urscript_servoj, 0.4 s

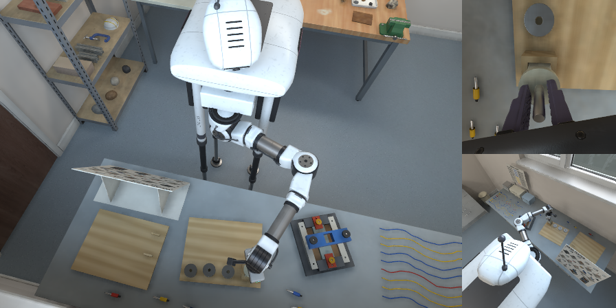R joints -72 99 95 96 81 83 45, 733 219 130, 3 -2 -100, -92 -39 -2, 23. Torso joints 670. Base. Camera 888 141 1284, -48 -8 -87, -22 98 3
servoj([-1.2625, 1.7227, 1.6526, 1.6699, 1.4224, 1.4411, 0.7790])
rq_move(202)
set_torso([0.670])
set_base([0.000, 0.000, 0.0000])

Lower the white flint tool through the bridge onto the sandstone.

servoj([-1.2646, 1.7319, 1.6428, 1.6697, 1.4125, 1.4499, 0.7809])
rq_move(255)
set_base([0.000, 0.000, 0.0002])
